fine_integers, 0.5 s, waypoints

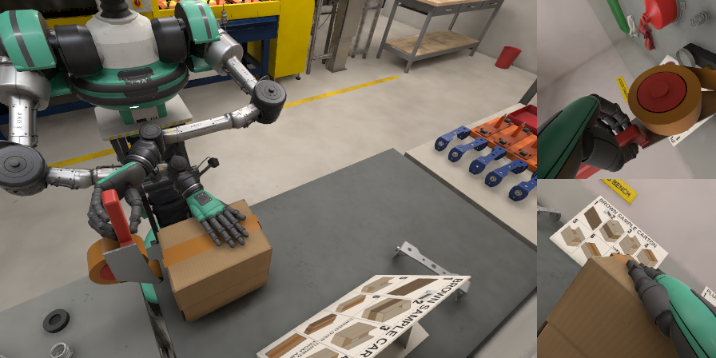R 465 82 130, 45 13 -88, 85 22 47, 29, tips 54 104 75, 28 143 98, 5 153 102, -17 145 98, -40 124 84. L 498 -130 326, 98 -1 -18, 1 100 1, 16, tips 16 -35 124, 21 -66 124, 4 -66 125, -12 -65 121, -27 -66 109. Base. Camera 895 -70 796, -60 39 -70, 49 87 7
46457,8160,13010,17062,22161,5583,2886,5409,10407,7467,2760,14300,9774,507,15287,10221,-1704,14457,9758,-4008,12369,8441,49812,-13036,32569,206,17504,8,1633,1568,-3509,12424,2124,-6647,12384,433,-6637,12488,-1173,-6477,12052,-2703,-6575,10929,0,0,0

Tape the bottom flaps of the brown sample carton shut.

46412,7987,11844,17161,22317,4992,2971,5660,10335,7578,2639,14527,9292,466,15013,10514,-1805,14364,9951,-3978,12392,8394,49755,-11184,32470,282,17093,820,0,1885,-6312,11219,2020,-5032,11802,522,-6114,12288,-1167,-5853,11999,-2706,-6570,10931,-35,-4,-6
